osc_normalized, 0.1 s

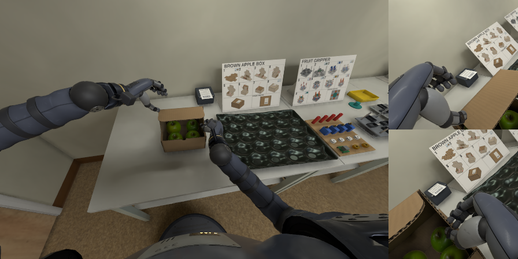R 536 -101 150, 73 51 -45, 58 -82 1, 5, tips 16 37 123, 21 59 125, 4 56 125, -13 52 122, -28 54 109. L 542 74 297, 25 -44 -87, -80 41 -44, 54, tips 15 -12 125, 21 -82 125, 4 -82 125, -13 -82 121, -27 -84 109. Camera 126 -9 608, 64 -7 -77, -12 -99 0

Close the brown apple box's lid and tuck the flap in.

[0.000, 0.000, 0.000, 0.000, 0.000, 0.000, 1.00, 0.000, 0.006, -0.003, 0.000, 0.000, 0.000, 0.000, -0.006, -0.004, 0.000, 0.000, 0.000, 0.000, 0.000, 0.000, -0.022, -0.098, -0.006, 0.081, -0.031, 0.048, -0.13, 0.000, 0.000, 0.000, 0.000, 0.000, 0.000, 0.000, 0.000, 0.000, 0.000, 0.000, 0.000, 0.000, 0.000, 0.000]
